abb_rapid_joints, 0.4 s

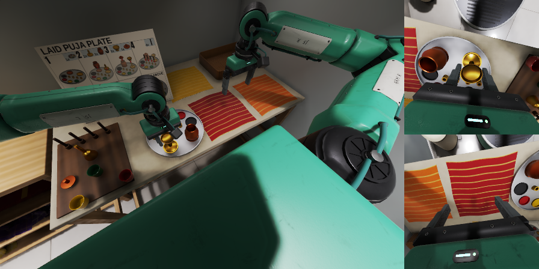R joints 102 81 -90 125 -82 98 -135, 430 -399 907, 0 0 -100, 0 100 0, 110. L joints 93 10 -93 115 -89 87 -76, 397 -66 830, 0 0 -100, 1 100 0, 49. Torso joints 482. Base. Head -32 57. Camera 114 -39 1259, 46 -28 -84, -53 -85 0
T_ROB_R: MoveAbsJ [102.1,80.5,-90.2,124.7,-81.6,98.4,-135.2], vmax, fine, tool0;
T_ROB_R: g_MoveTo 110.0;
T_ROB_L: MoveAbsJ [92.6,9.8,-92.7,114.6,-89.1,86.9,-75.7], vmax, fine, tool0;
T_ROB_L: g_MoveTo 48.9;
Set_torso [482.1];
Set_base [0.0,0.0,0.0];
Set_head [-31.8,57.1];

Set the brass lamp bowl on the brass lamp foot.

T_ROB_L: MoveAbsJ [92.5,9.7,-92.8,114.6,-89.2,86.8,-75.5], vmax, fine, tool0;
T_ROB_L: g_MoveTo 67.9;
Set_base [0.1,0.1,0.0];
